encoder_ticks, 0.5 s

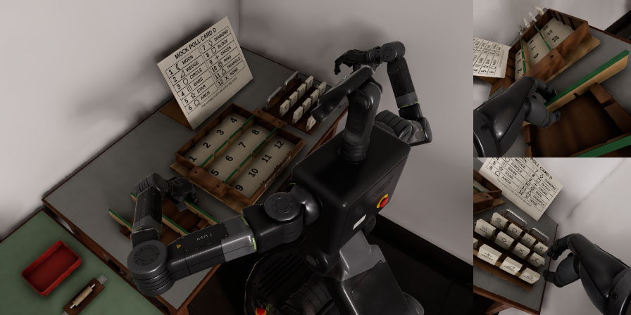R joints 1 52 45 106 74 -83 -21, 401 -524 160, 24 5 -97, 95 20 25, 30, tips 15 24 124, 24 70 125, 6 69 125, -10 40 66, -22 39 60. L joints 86 74 -99 106 116 -51 -61, 398 283 24, 0 0 -100, -20 98 0, 23, tips 15 -28 124, 24 -66 126, 6 -65 126, -10 -40 66, -21 -39 60. Torso joints 250. Base. Camera -261 634 1150, 48 -42 -77, -66 -75 1
2057,2636,2556,3251,2888,1099,1814,30,15,24,124,24,70,125,6,69,125,-10,40,66,-22,39,60,3023,2888,916,3256,3365,1472,1357,23,15,-28,124,24,-66,126,6,-65,126,-10,-40,66,-21,-39,60,250,0,0,2048

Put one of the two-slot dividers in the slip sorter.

2057,2636,2556,3251,2888,1099,1814,30,15,24,124,24,70,125,6,69,125,-10,40,65,-21,39,60,3022,2888,916,3257,3364,1475,1356,9,15,-34,124,24,-57,126,6,-57,126,-10,-40,65,-21,-39,59,250,0,0,2048
